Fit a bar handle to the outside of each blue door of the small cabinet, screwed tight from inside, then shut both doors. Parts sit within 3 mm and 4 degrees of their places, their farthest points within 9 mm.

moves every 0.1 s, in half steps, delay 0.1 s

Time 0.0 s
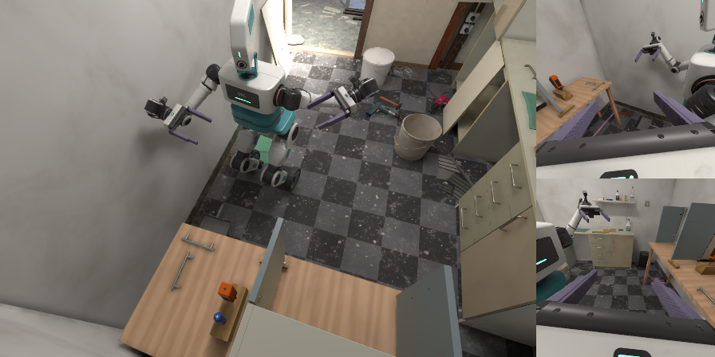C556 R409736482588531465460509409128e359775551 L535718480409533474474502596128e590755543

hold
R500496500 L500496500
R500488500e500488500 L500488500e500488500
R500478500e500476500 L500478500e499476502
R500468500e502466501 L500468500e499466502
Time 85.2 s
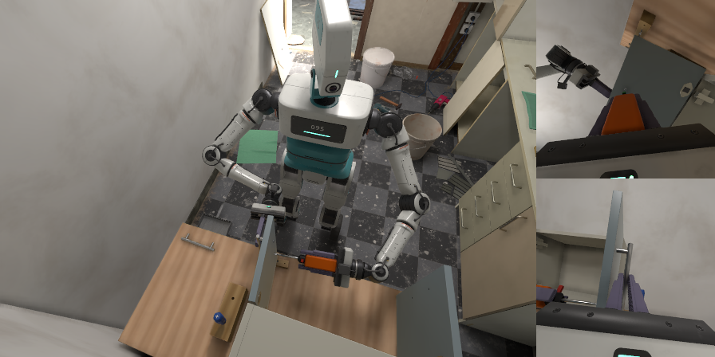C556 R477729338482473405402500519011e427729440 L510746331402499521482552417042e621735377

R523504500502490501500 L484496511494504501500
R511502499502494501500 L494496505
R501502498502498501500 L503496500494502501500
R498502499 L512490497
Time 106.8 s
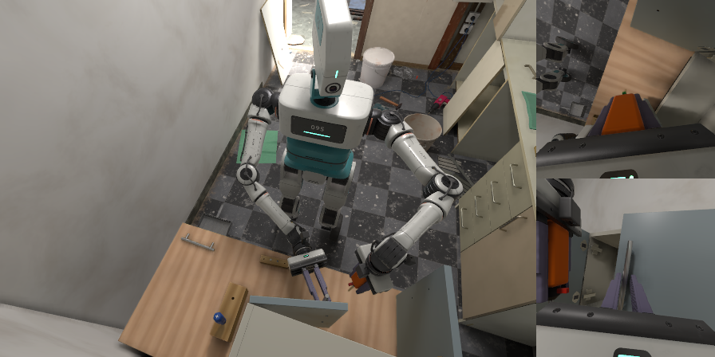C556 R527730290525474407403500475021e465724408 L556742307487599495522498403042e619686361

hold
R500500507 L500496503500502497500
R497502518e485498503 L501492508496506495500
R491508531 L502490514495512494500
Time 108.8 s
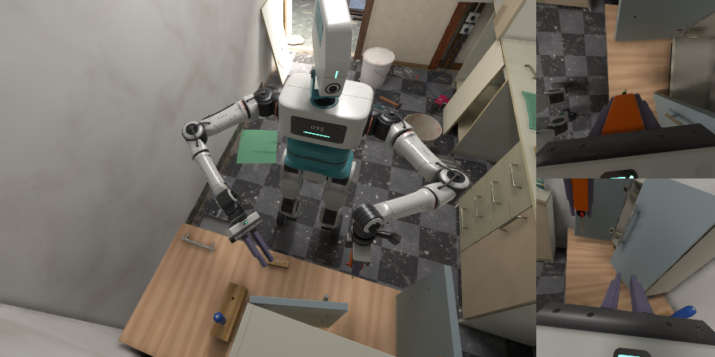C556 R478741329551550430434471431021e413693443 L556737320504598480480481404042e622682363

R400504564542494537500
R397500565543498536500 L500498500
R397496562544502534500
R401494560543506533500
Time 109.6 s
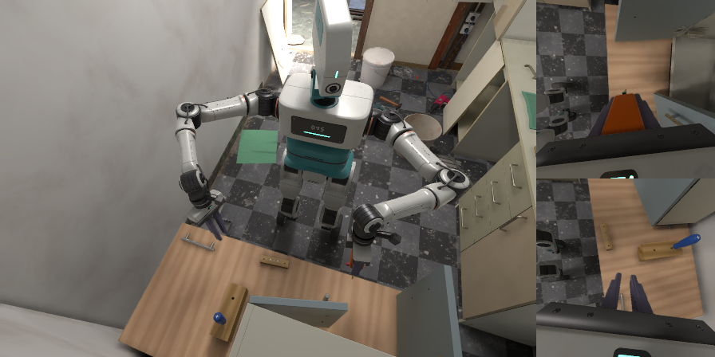C556 R437739354516596476441489420021e414676445 L556738320504598480480481404042e622682363

R469492517516506512500
R480494510511504506500
R489498504505502504500
R496500502503500502500
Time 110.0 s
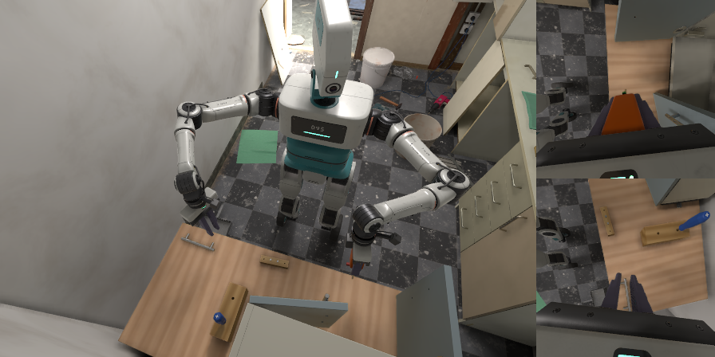C556 R432738357509598483438493422021e416674442 L556738320504598480480481404042e622682363

hold
hold
hold
B500500499
B501500495
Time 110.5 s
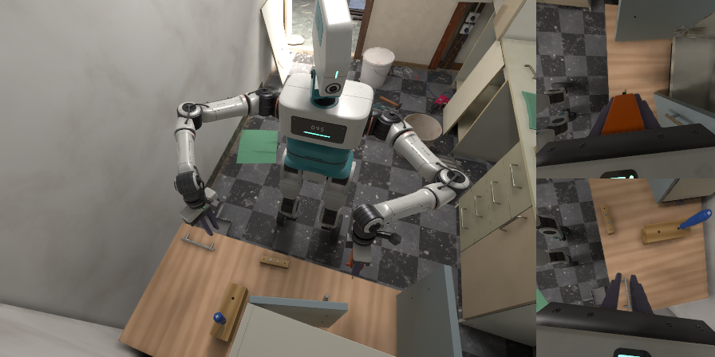C556 R432738357509598484438493422021e416673442 L556738320504598480480481404042e622682362

B502500486
B503500475
R496500502 L497498500 B505500465
B506500456
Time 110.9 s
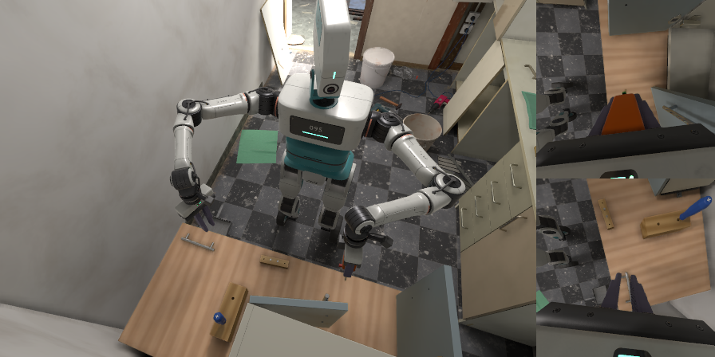C556 R426738362508598484434493425021e415673446 L548738319502598480475481405042e618682359

L497498500 B508500448
B509499441
R499500502 B509499435
L499496502500502500500 B510499429
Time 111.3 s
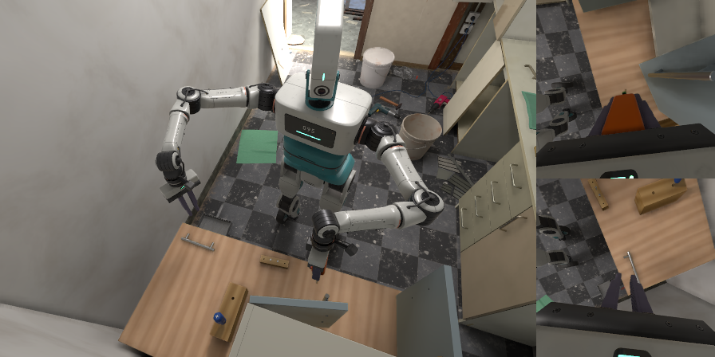C556 R405738384505598483421493439021e411673470 L517738317499598480457482412042e591682342

L499496502 B510499425
B511499423
L499498502 B511500422
B511500422
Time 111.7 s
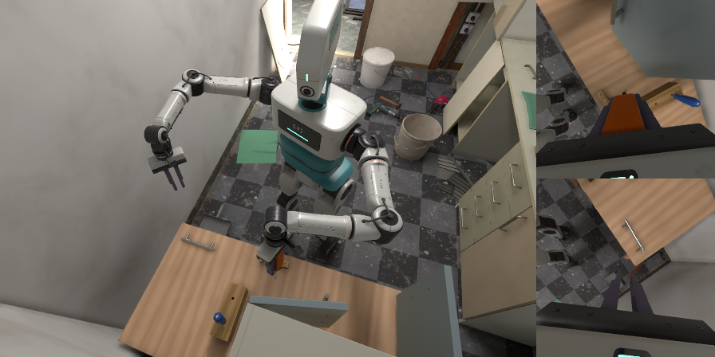C556 R389737411501598482410493457021e412673491 L484737323495598481439482423042e567682333

R502500501 B511499423
B510499426
B510499431
B509499436
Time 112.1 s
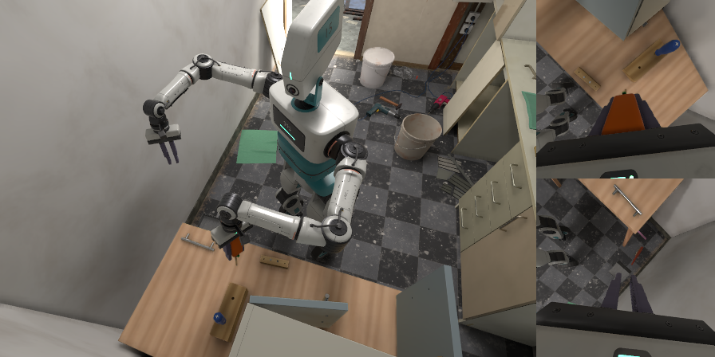C556 R378738448496598482402493481021e422674523 L447738339490598483421482442042e524682327

B508500443
R500500500 L503498500 B507500450
B506500459
R500500497 B505500468
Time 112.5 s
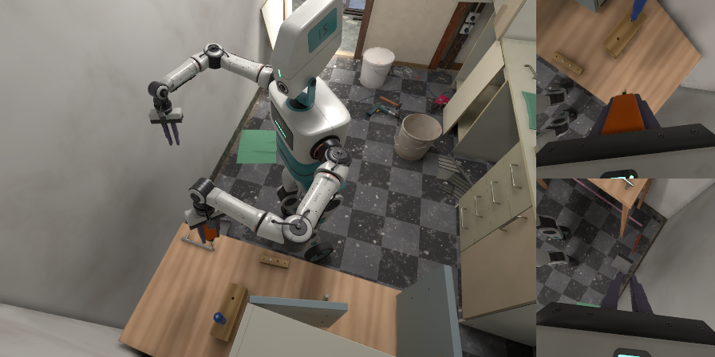C556 R375738472494598483400493497021e431674538 L426738353487598485413482455042e501682329

B503500478
L501498498 B501500488
R501498498
hold
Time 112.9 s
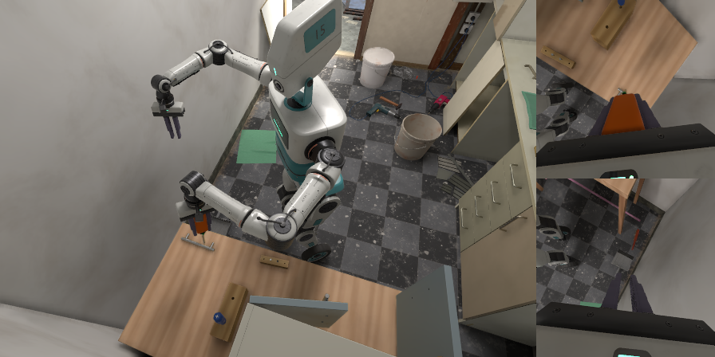C556 R375738478493598483400493501021e434674542 L421738357487598485411482459042e495682330

L501498498
L500498500500498500500
hold
hold
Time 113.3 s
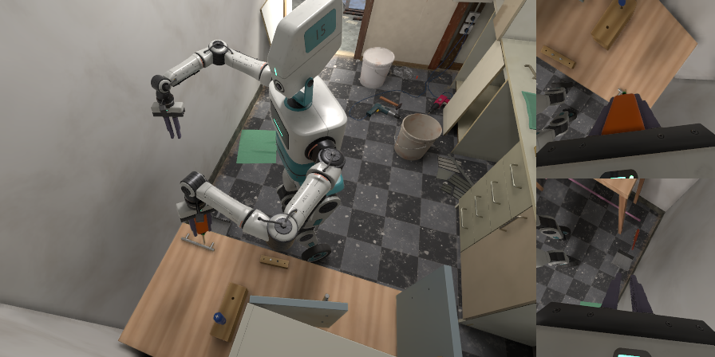C556 R375738478493598483400493501021e434673542 L422738357487598485411481458042e495682330

hold
R505492509500500500540 L507500488502492497500
R511484519501498498540 L515502474506484495500
R516478522501498498540 L525504454509474495500
R517478523501498498540 L533506437509464492500
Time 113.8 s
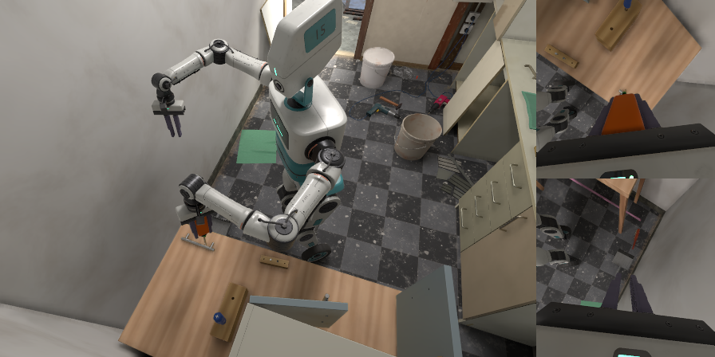C556 R377735480494598484400494500021e435673544 L424738353490599487415485450042e498683328

R513484520501498498540 L540510422509460489500
R507490513501498498520 L541512410507458490500
R505494509 L546514404505458494500
R505494504 L549514404504462495500
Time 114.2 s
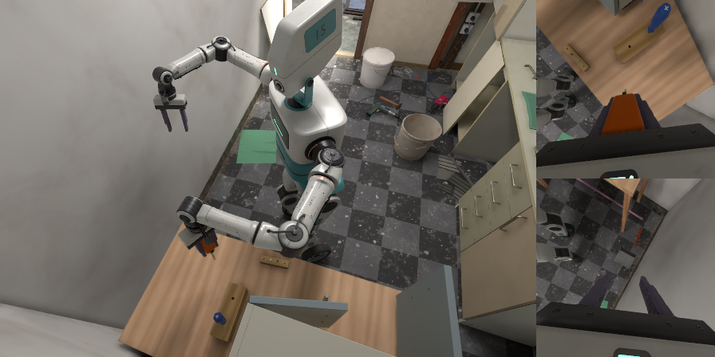C556 R379732484495599484400495499066e437672547 L432741334500600493434495425042e507685323

L546516407505464496500
L544516410506466499500
R499502502 L537516422503472502500
L528514438502478504500
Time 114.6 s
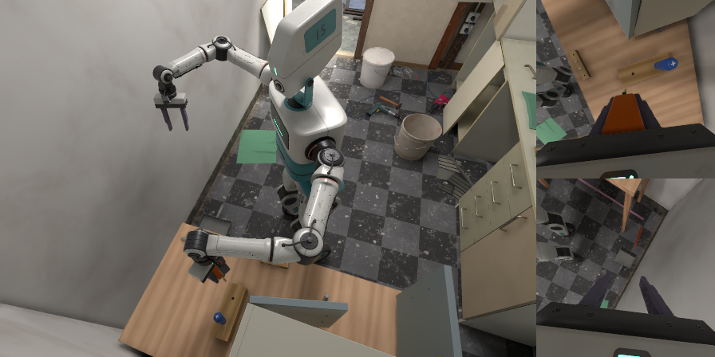C556 R380731484495599484400495499066e437672547 L442745316503600497454499411042e514687320

L517508458502484504500
L509504475502490504500
L507502485500494503500
L503500492
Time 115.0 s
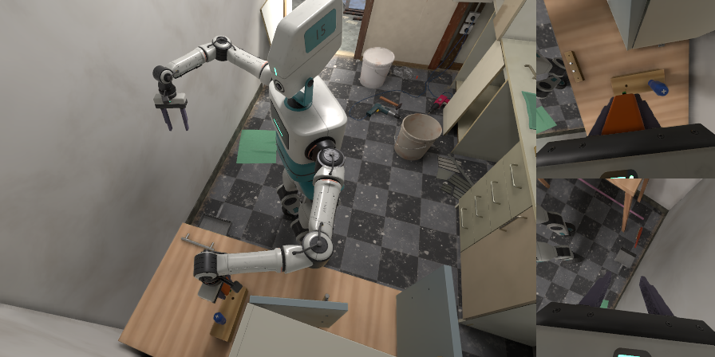C556 R380732484495599484400495499066e437672547 L446747306500600500466500406042e520688318

hold
L500498500
L500498500
hold
L500500500
L502514501502498501500
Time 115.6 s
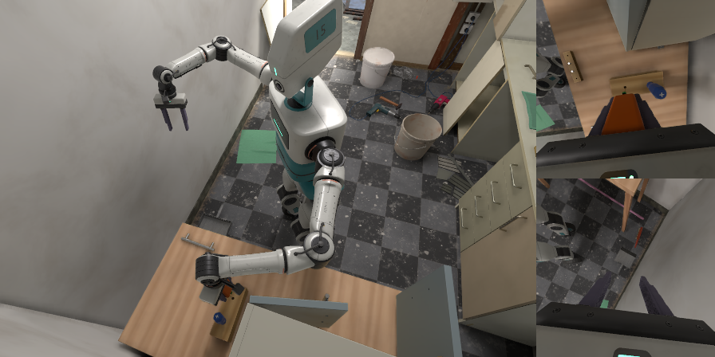C556 R380732484495599484400495499066e437672547 L446748305500600500467500406042e520689318

L502530501
L502540501
L500542500
L500542500e501504498
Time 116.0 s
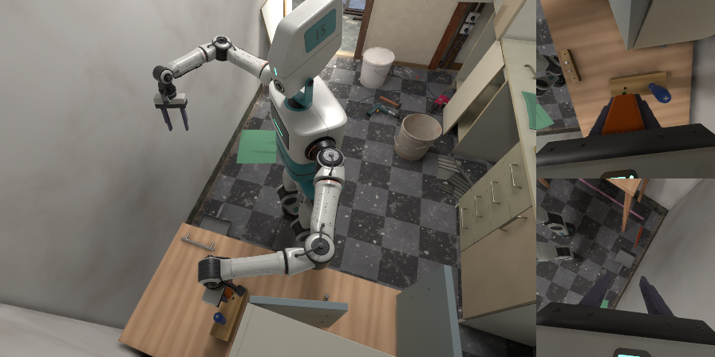C556 R380732484495599484400495499066e437672547 L447755305500600500468500405042e521691318

L502542501
L500542500
L500542500
L499532502
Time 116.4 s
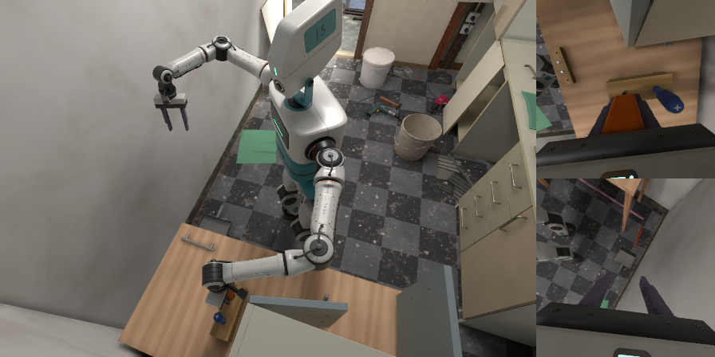C556 R380732484495599484400495499066e437672547 L447764305500600500468500405042e521693318

L502522501
L500512500
L500508500
hold
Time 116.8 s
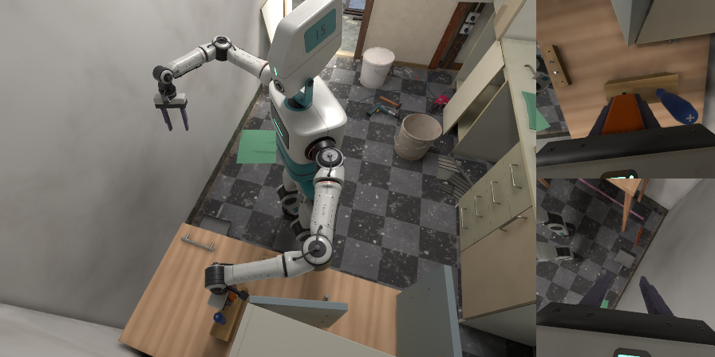C556 R380732484495599484400495499066e437672547 L447770305500600500468500405042e521695318

hold
hold
hold
L500500500502500501524
hold
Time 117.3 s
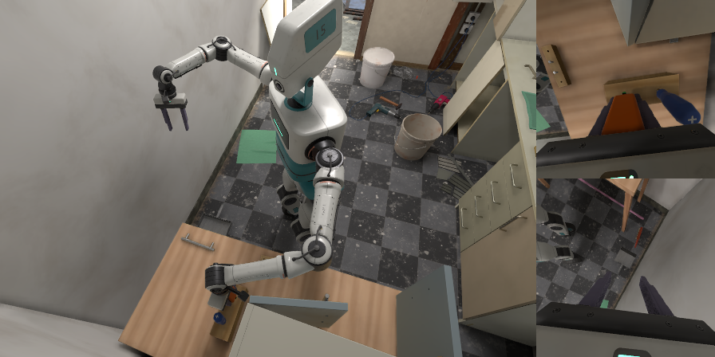C556 R380732484495599484400495499066e437672547 L447771305499600501468500405042e521695318

L500498500500500500500
hold
hold
hold
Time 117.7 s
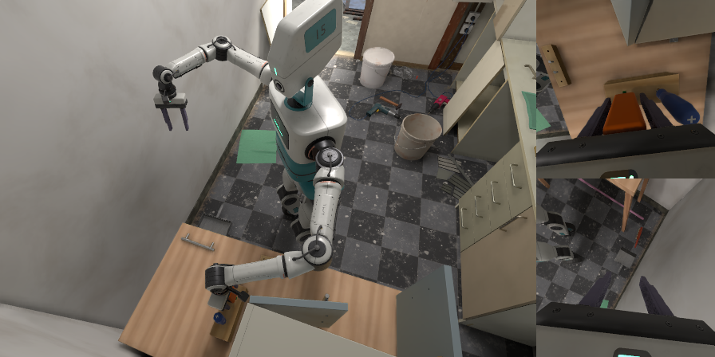C556 R380732484495599484400495499066e437672547 L447770305499600501468500405066e521695318

hold
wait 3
R500498500 L500496500
R497490498 L500480500
R492482497501502498500 L500456500
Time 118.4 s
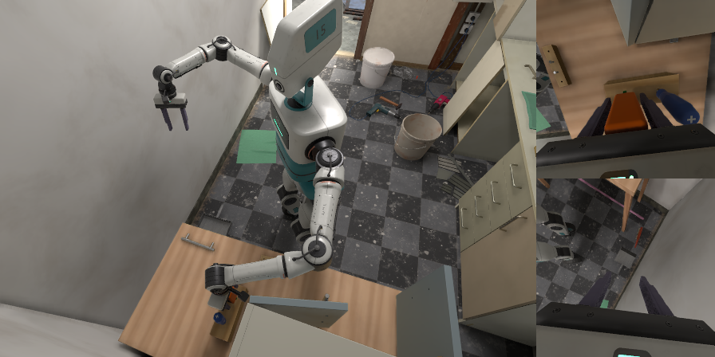C556 R379731484495599484400495499066e437672547 L447769305499600501468500405066e521694318

R492480501501506496500 L500428500
R492482507501508496500 L500406500
R495486509501508496500 L500392500
R497492508500506497500 L499390502500502500500
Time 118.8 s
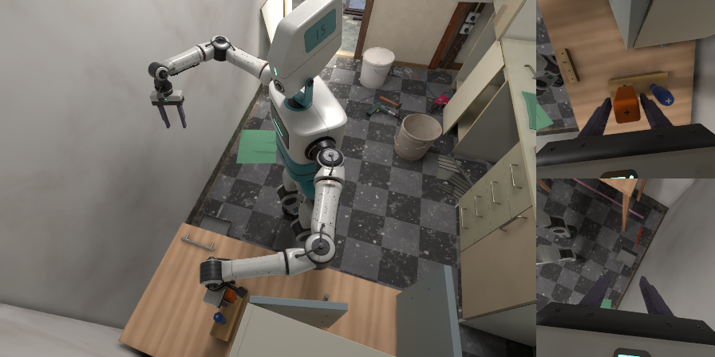C556 R378727485497599485400498504066e436670544 L447749305499600501468500405066e521689318

R498496506500504497500 L493400510500512500500
R499498504 L484420518499528502500
R499500502500502500500 L466468534496556505500
R499500502 L454516550495580506500
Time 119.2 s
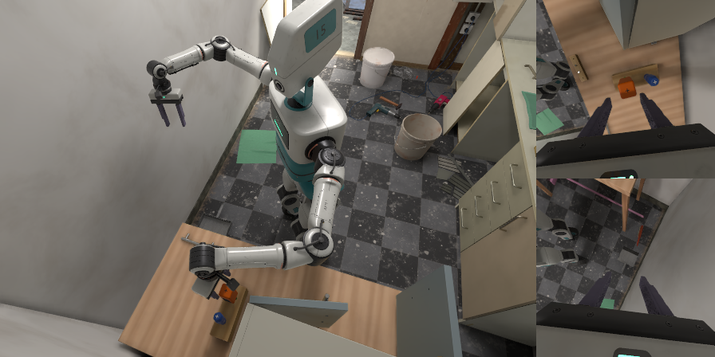C556 R378726486498599485400499506066e436670544 L444733308497600500453499412066e518684319

L448540558495590506500e480506507
R500500500 L449548557495590506500
L451550558495590506500
L453556557495590506500
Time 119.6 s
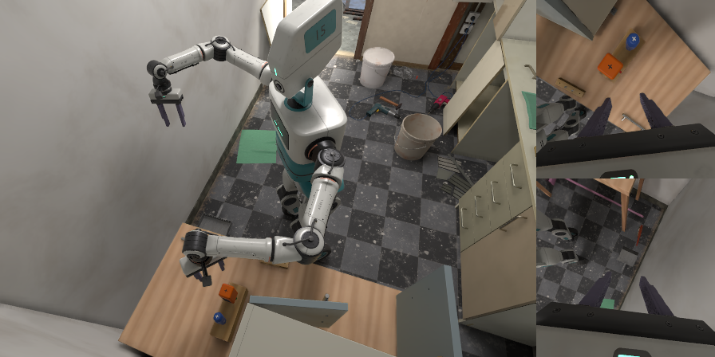C556 R378726486498599485400499507066e436670544 L431743322492600500405492469066e511686321

L455556556495586506500
L457554556495582506500
L457556560492584507500
L454558566491590508500
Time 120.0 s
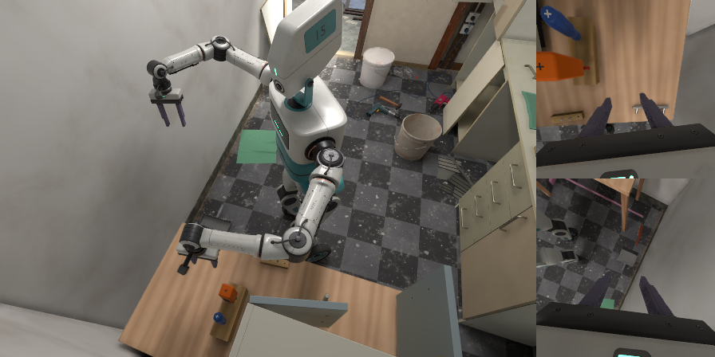C556 R378726486498599485400499507066e436670544 L422755335488599501407489534066e504691324

L452558569493592510500
L452554569493590512500
L453550567492588514500
L456546564489588514500e466520524
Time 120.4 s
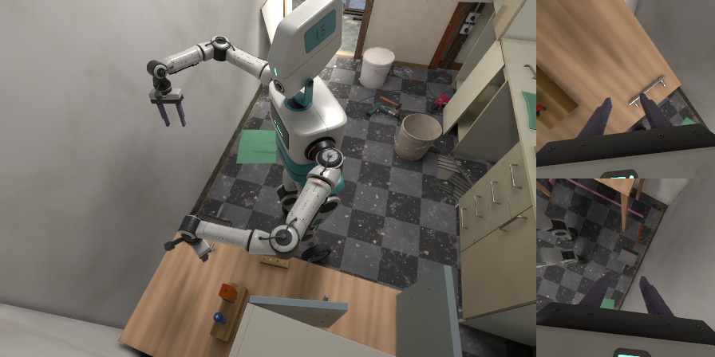C556 R378726486498599485400499507066e436670544 L411767350483598505451487586066e496698329

L461542558487586513500e469514524
L465538552489582514500
L471532541490572513500
L478526531490560510500
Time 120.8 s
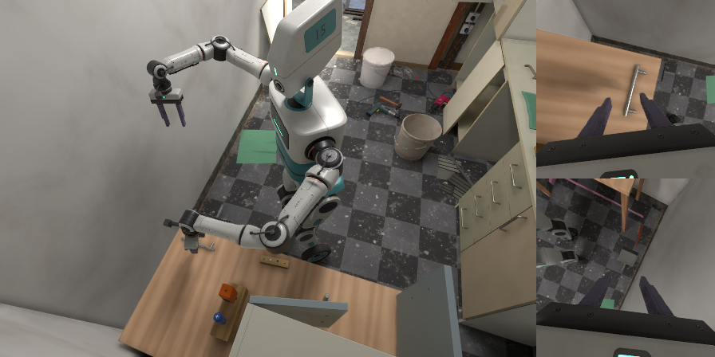C556 R378727486498599485400499507066e436670544 L404775361478597509505492600066e491700333

L486518522491542508500
L491512511495526506500
L495506506498516503500
L498504503499508502500
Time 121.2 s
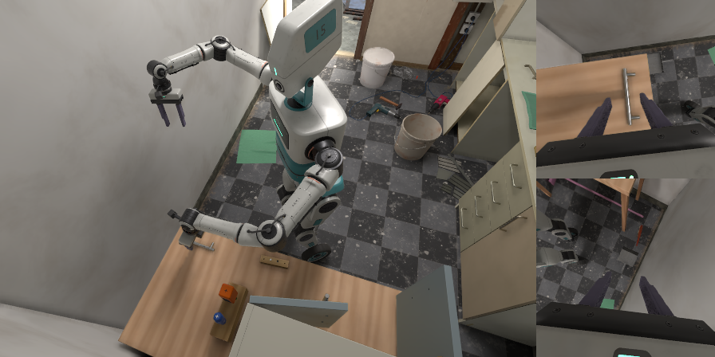C556 R378726486498599485400499507066e436670544 L401779365476597510535499594066e488703336

L499502502499504502500
hold
hold
L500518500501498498468
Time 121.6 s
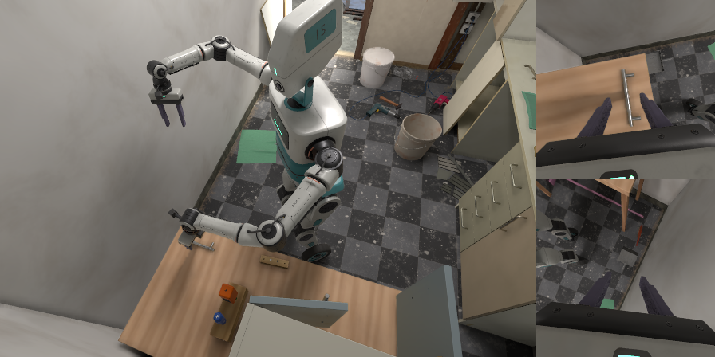C556 R378726486498599485400499507066e436670544 L401779365475596510537500593066e488703336

L497538500
L497550500498500499500
L498554499
L500544500
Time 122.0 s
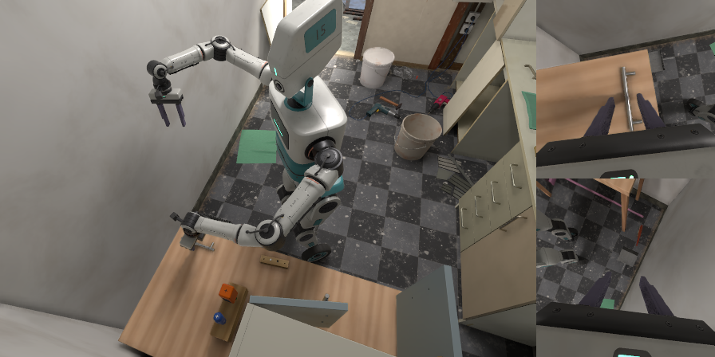C556 R378726486498599485400499507066e436670544 L400788365477597510536500593041e487706338

L500530500
L498518499
L500512500
hold
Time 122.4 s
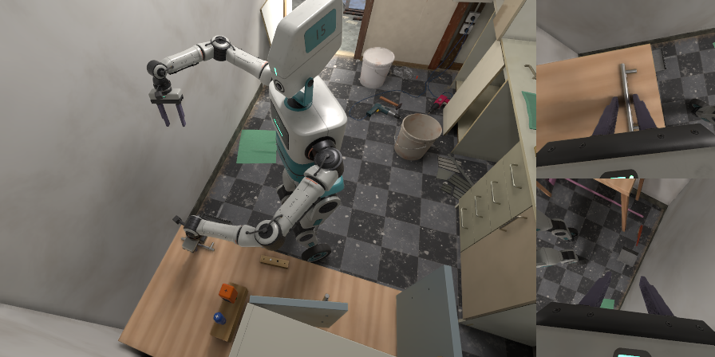C556 R378726486498599485400499507066e436670544 L400794365476597509536500593034e486710339

hold
L500502500500500500466
hold
hold
hold
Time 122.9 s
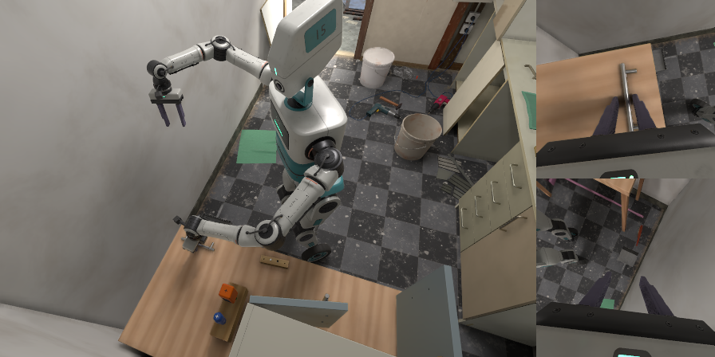C556 R378726486498599485400499507066e436670544 L400794365476597509536500593012e487710339

hold
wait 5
L500498503
L502480504
L502458504502500501500
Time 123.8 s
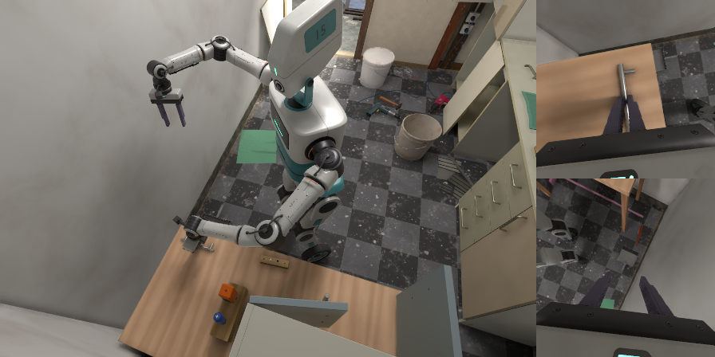C556 R378726486498599485400499507066e436670544 L401794365476597509537500593011e487709339

L504436508506506505500
L512430514514516508500
L523444520525528517500
L532462524533536526500
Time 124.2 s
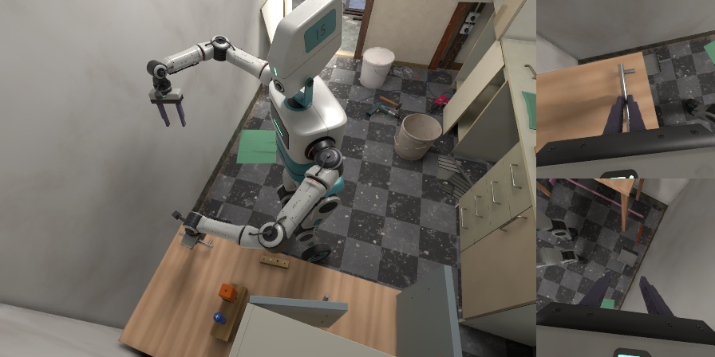C556 R378726486498599485400499507066e436670544 L402782367474595516542497591011e491706335

L536472525537538531500
L537470524537534534500
L537470521536530538500
L538470519536526542500
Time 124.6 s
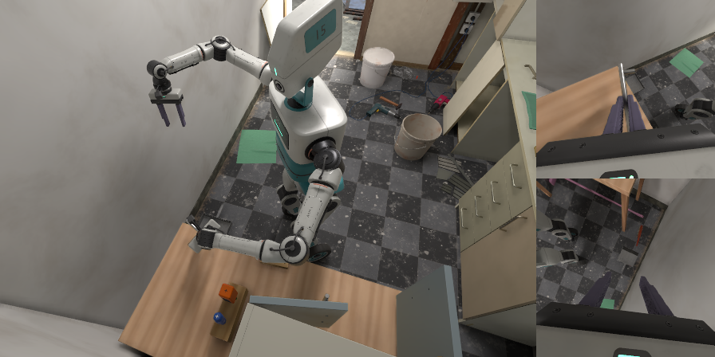C556 R378726486498599485400499507066e436670544 L410774373461576551569487572011e512713324

L538470516533520546500
L536468515531512549500
L533466513529506550500
L531466509527500551500
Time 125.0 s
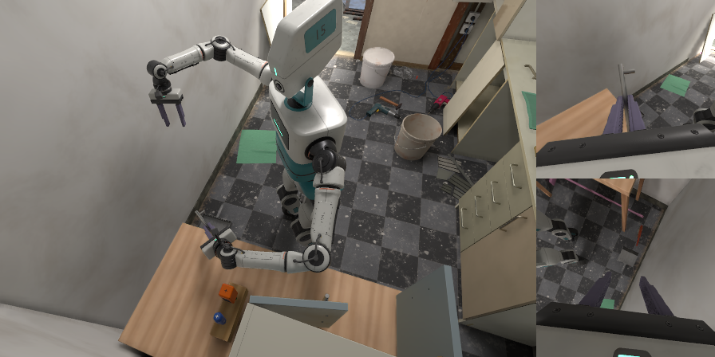C556 R378726486498599485400499507066e436670544 L419767377447544572580498560011e530722323

L526464505524490551500
L523462503522480550500
L521458499520472546500
L519456489516464538500
